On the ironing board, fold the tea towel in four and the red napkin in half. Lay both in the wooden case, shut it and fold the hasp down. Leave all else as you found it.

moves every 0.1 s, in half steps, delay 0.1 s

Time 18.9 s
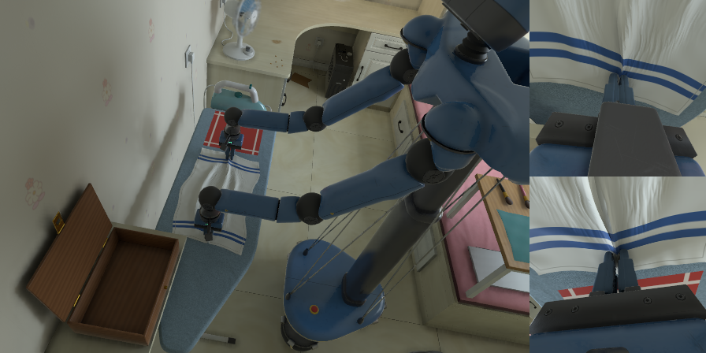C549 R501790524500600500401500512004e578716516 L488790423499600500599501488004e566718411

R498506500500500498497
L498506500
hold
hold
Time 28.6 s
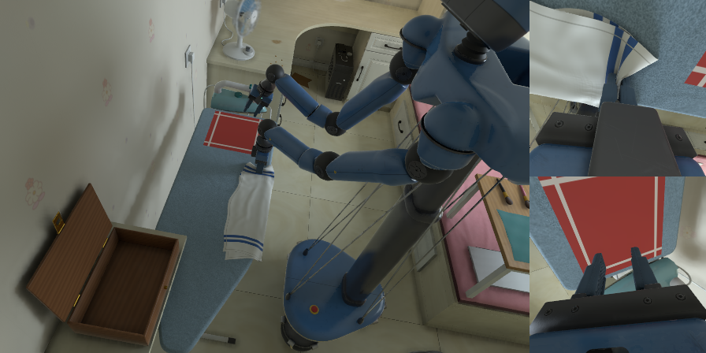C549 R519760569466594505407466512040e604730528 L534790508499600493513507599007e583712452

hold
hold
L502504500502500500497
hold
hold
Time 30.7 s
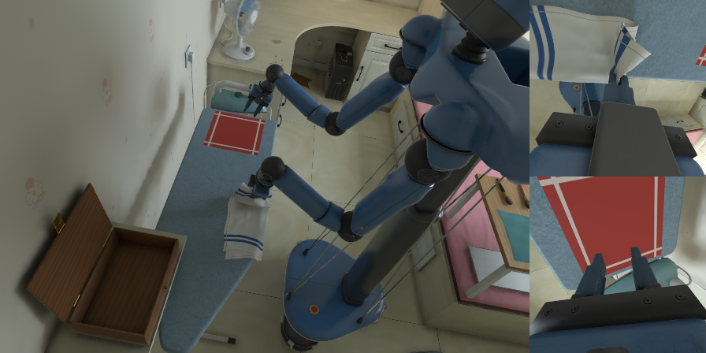C549 R518760569466594505407466512040e604730528 L526760450487594530513471595004e603736408

L489542423504504487500
L489546427504506487500
L492548432504506485500
L493546438502504486500
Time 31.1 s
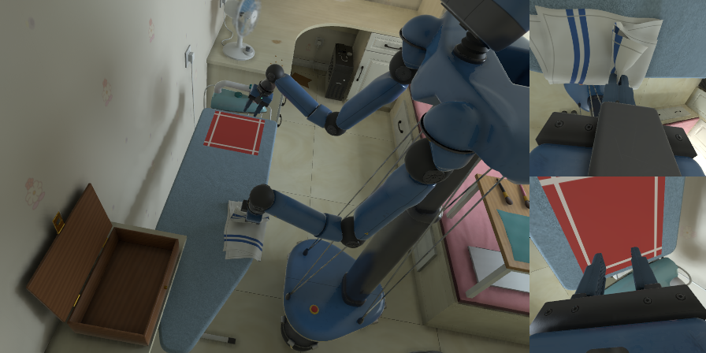C549 R518760569466594505407466512040e604730528 L524769432497594535513466593004e602736404

L494540448503502490500
L494532460501502496500
L495530466
L498532470
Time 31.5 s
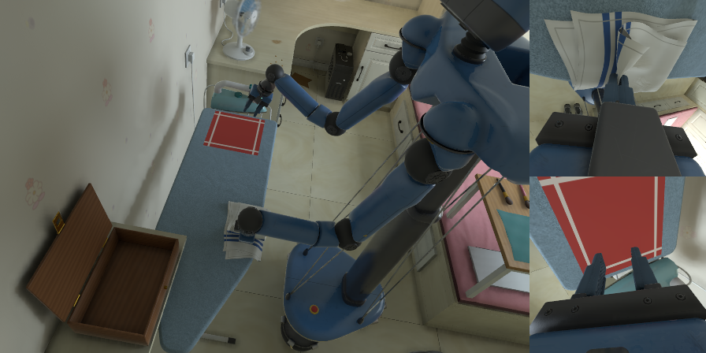C549 R518760569466594505407466512040e604730528 L522778421505593537513462592004e599735401

L498532472
L497528476500500500526
L498516484
hold
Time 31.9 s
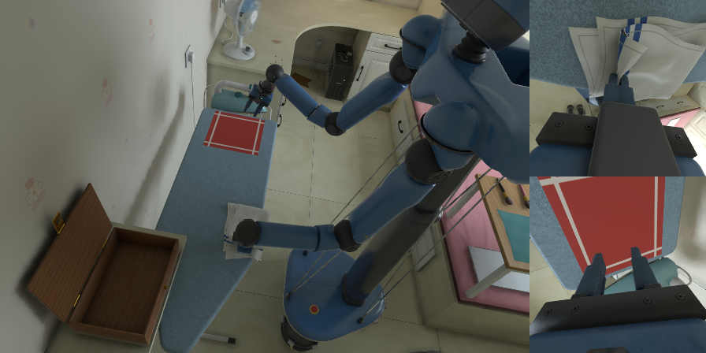C549 R518760569466594505407466512040e604730528 L522785414505593537513463592004e598735400

hold
hold
hold
hold
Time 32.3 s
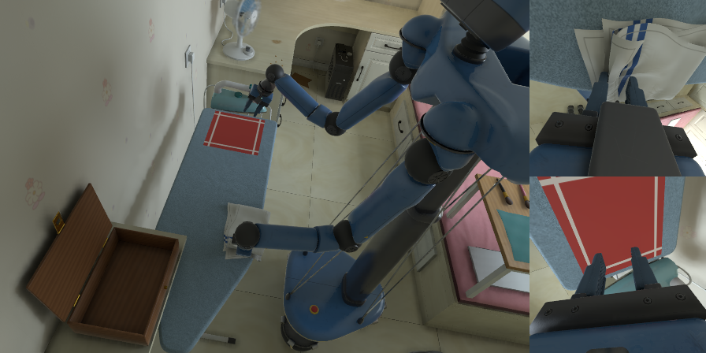C549 R518760569466594505407466512040e604730528 L522786414505593537513463592030e598735400

L500500500
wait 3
R497500494 L498502484488498500500
R496502488498500498500 L495504466478498501500
R495504482 L494504458474500504500
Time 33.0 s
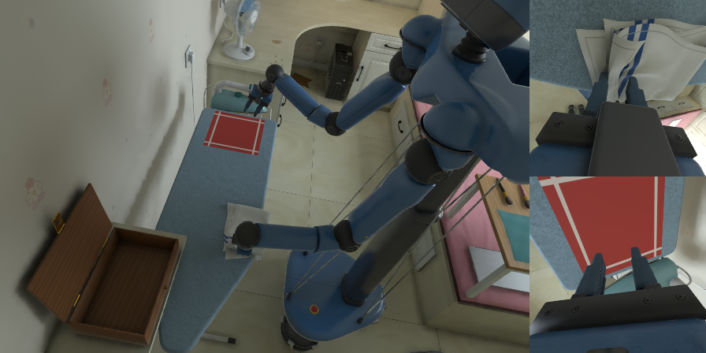C549 R518760568466594505407466513040e604730528 L521786412505594534512466593030e598735400

R493504481500500498500 L494504456474500504500
R493504477499500496500 L495504452478500503500
R492504473499500496500 L493502451480502503500
R491506465499500496500 L490490459480506503500
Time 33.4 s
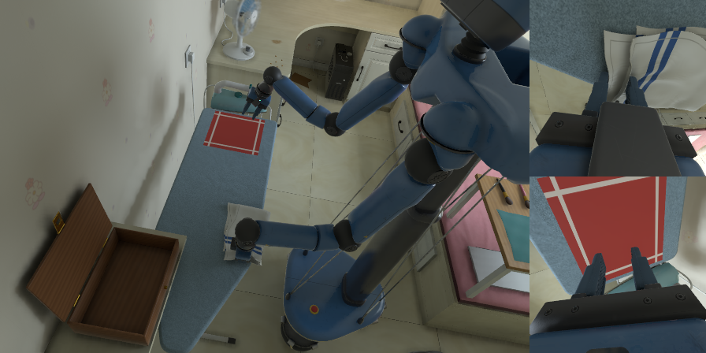C549 R517761564468595504406468513040e603729527 L520787403502599516513484598030e598735400

R488510457499500494500 L484474472482514503500
R482512444499500492500 L477460495484528504500
R476514431499500490500 L471456520488540504503
R475516427498500488500 L467468551494550501500
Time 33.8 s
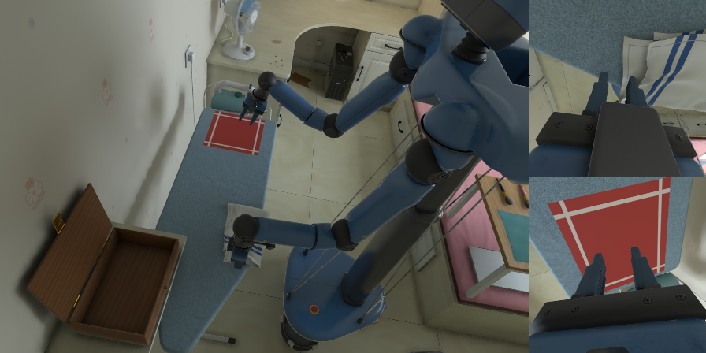C549 R514763554472596504405472513040e601729523 L517782397501600503525497597030e595734400

R477516429498500488500 L462484574498556500504
R477516429499500490500 L462492584500560500500
R477516425499500490500 L462494588500560500505
R475516423498500488500 L463496590500560500500
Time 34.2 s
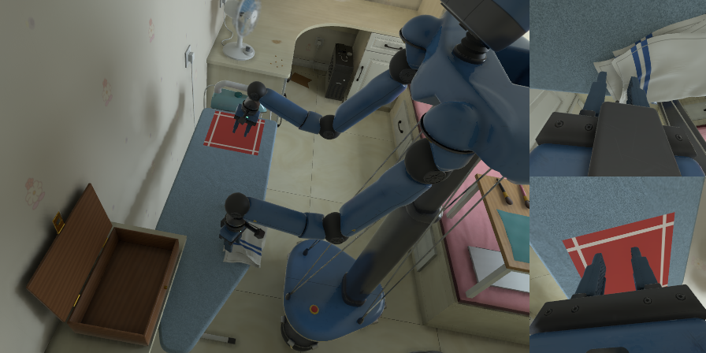C549 R508767538481598503403481513040e596727519 L509777411500600499562500578034e587731405

R475516423496500488500 L462496588500560500500
R475516423497500490500 L462496586502560502500
R475516423499500490500 L462494586502560500503
R477514425499500490500 L464494586500558500500
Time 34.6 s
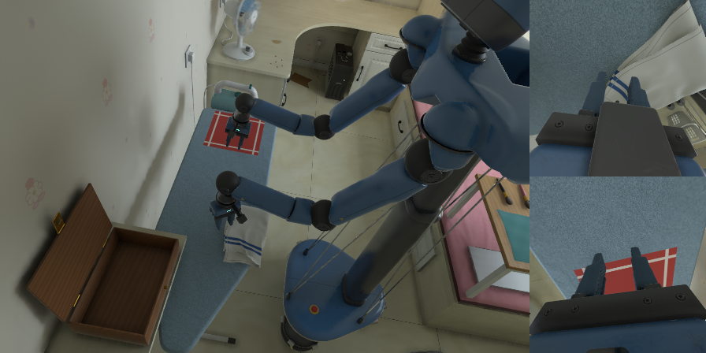C549 R503771521489599501402489514040e588723513 L500777431500600499591500542035e577725413

R478512430499500490500 L465496582500554502500
R481512442499500492500 L472496569502546502500
R485508452497500494500 L478496554502538500500
R491506465497500494500 L483496539500528500500
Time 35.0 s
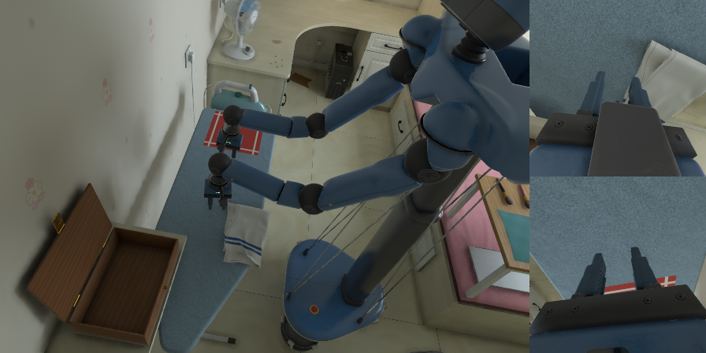C549 R498774506497600501401497514040e580717507 L493776448500600499600500502038e568717422

R493504477 L490496526500518500503
R496502488 L496498513500508500500
hold
R502498500
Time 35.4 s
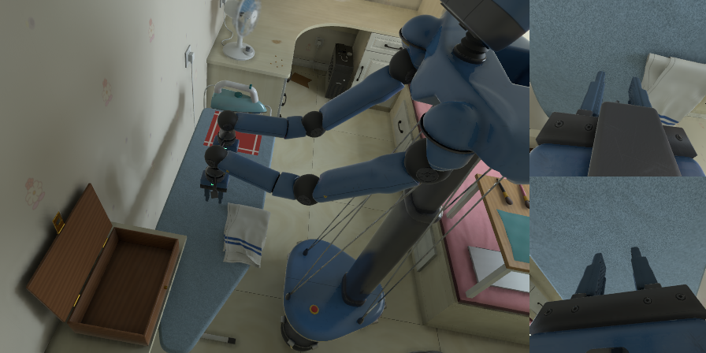C549 R496776500500600500401500514040e576714505 L490775455500600499599500487038e564713425

hold
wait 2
L500500500
hold
B500496500
